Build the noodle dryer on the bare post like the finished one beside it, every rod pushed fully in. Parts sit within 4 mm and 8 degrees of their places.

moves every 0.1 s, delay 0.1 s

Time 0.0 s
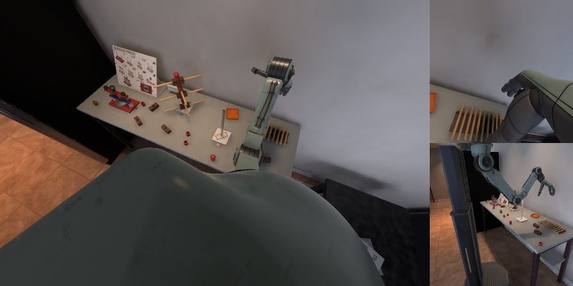C562 R573638390500600500570500571115t519487648i527625649m505626650r484626645e532639307 E544562

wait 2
Ri501500500m501500500r500488501
Ri502500500m502500500r500451492
Ri503500500m502500500r502430465
Rm502500500r503440438
Rr504472444
Rr501494469
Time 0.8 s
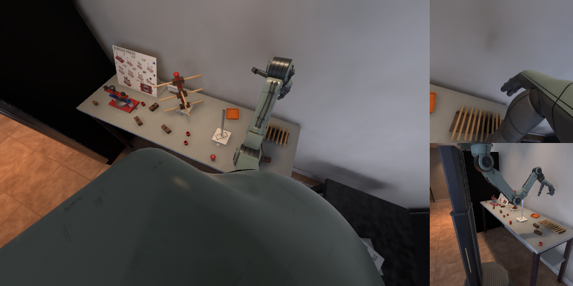C562 R573638390500600500570500571115t519487647i530625649m507626650r485554611e532639307 E544562

hold
Rt500501500m500499500
R500495500
R500488499501499500500
R501491496504496499500
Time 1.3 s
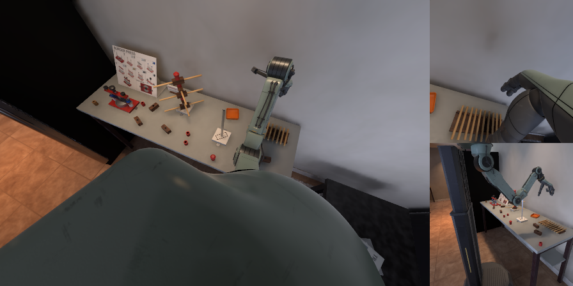C562 R573637390500600500570500571115t520488648i530625649m508625650r486548580e532639307 E544562

R501501493506494498500
R503519490506492500500
R505536488504491501500t500501501i500498501
R506549486502492502500t500508501i500494501m500496500
R506554486500493504500t500512501i500490501m500493500
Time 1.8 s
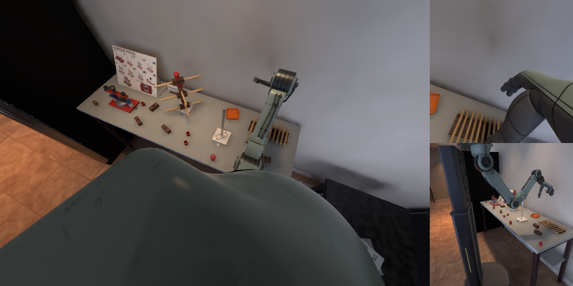C562 R574646385500600509560493580115t519488648i530624650m508625650r486548580e531648293 E544562

R506556486499495505500t500512501i500489500m500490500
R506556486499496505500i500490499m500489500
R505556485500497505500t500505500i500490500m500489500
R505555485500498505500i500490500m500489500
R505552486500499505500t500501498i500490500m500489500
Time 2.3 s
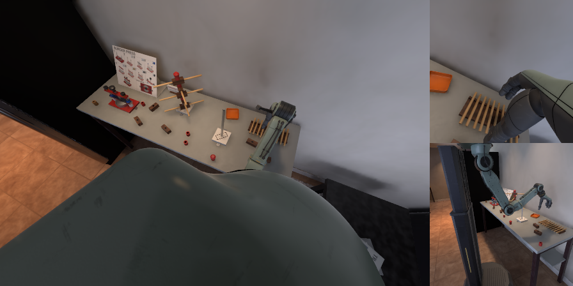C562 R576673378491599507553499585087t520503651i530608650m508611650r486548580e529655280 E544562

R505545487501500505500t500504499i500489500m500489500
R503535489501501504500t500508500i500489500m500489500
R502524492t500510500i500494500m500489500
R501513496500500501500t500511500i500495500m500495500
R500505498t500511500i500496500m500495500
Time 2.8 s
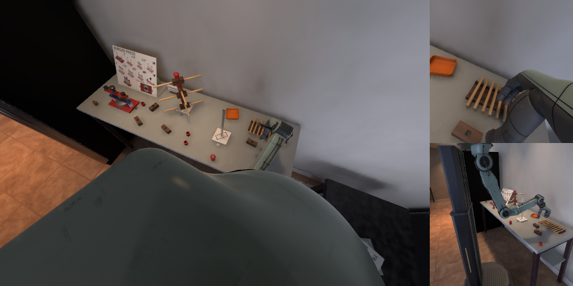C562 R578696372483598508553502585063t520510649i530592650m508593650r486548580e526659272 E544562

Rt500499500i500499500m500499500
Rt500509499i500494499m500492499r500500498
Rt500501500i501499500m500499500r500500499
Rt500505500
R500497500t500507500i500498500m500499500
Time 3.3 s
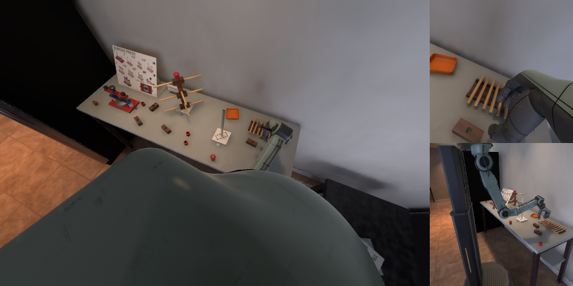C562 R578697371482598508552503585046t520521648i530587650m508586649r486548579e526659271 E544562

R500491500t500503500i500501500m500501500r500500501e500491500
R500483500e500482500
R500480500e500479500
R500484500e500483500
R500492500e500490500
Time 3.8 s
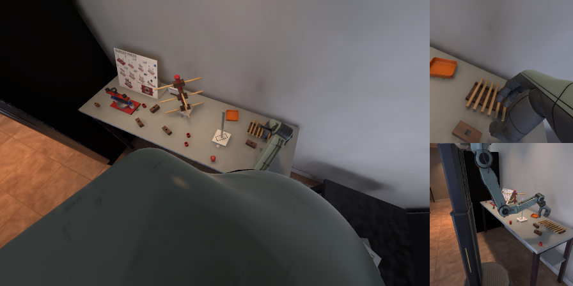C562 R578697371483598508552503585045t520524649i531588650m508588650r486548580e527658271 E544562

hold
R500500500
hold
hold
R499509494502500500500
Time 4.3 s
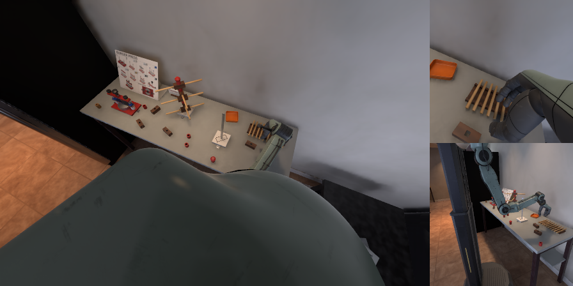C562 R578697371483598507552503585045t520524649i531588650m508588650r486548580e526659271 E544562

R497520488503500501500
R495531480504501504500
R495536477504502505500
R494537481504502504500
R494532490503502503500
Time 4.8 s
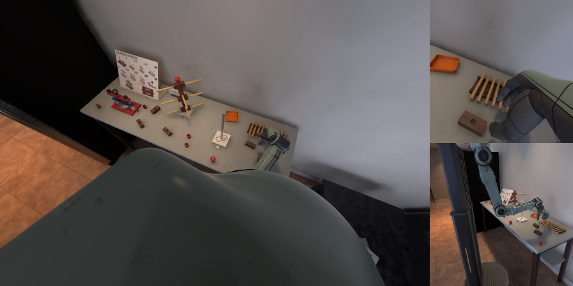C562 R576709364478597513554501584045t520524649i531588650m508588650r486548580e522662263 E544562

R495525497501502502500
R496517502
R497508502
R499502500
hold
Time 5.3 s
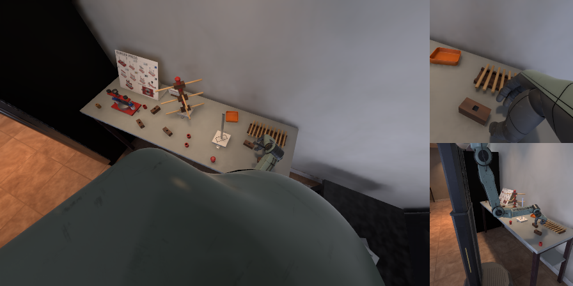C562 R573721362475596516555500583045t520524649i531588650m508588650r486548580e519662259 E544562

hold
R501492501499497500500t500498500i500502500m500502500
R501485502499493501500t500494500i500506500m500506500
R500483506498485503500t500491500i500509500m500509500
R498485510496477504500t500489500i500510500m500510500
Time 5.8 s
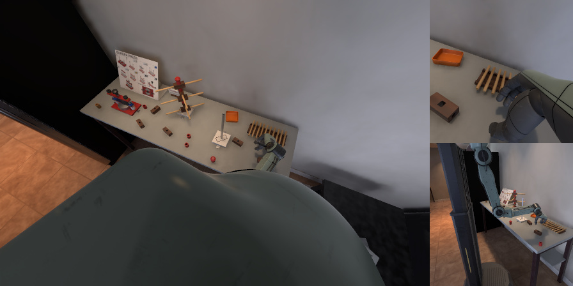C562 R574718362474596514551501586049t519522649i531591650m508591650r486548580e521662261 E544562

R495487513496472504500t500489500i500511500m500511500
R493489513497470504500t500489500i500511500m500511500
R491490513498469504500t500489500i500510500m500510500
R489490513499468504500
R487489513500469504500
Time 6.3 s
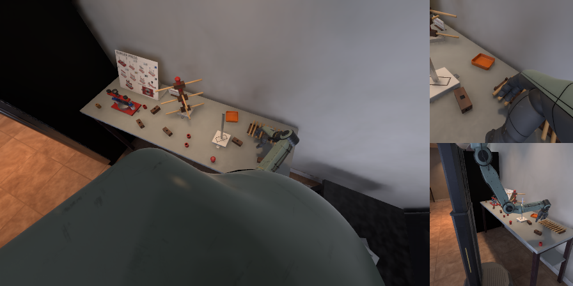C562 R569711368466594490496509600086t519504649i531609650m508609650r486548580e540651281 E544562

R485487513501469504500
R484485514502469504500
R483482515502470503500
R482481515502472503500
R482481513503476503500
